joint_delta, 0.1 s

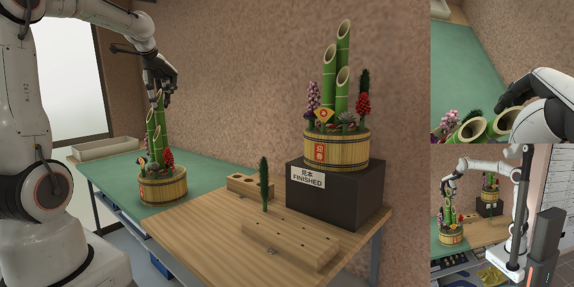R joints -20 0 94 -11 57 -22, 594 231 389, -1 1 -100, 91 41 0, 46, tips 21 33 176, 34 100 178, 8 100 178, -15 59 84, -31 58 76. Torso joints 496. Base. Camera -79 -586 461, 76 61 -23, 61 -79 -7

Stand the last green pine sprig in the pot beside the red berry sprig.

R500500496499504499501t500500500i500501500m500501500r500499506l501499505 B500500500
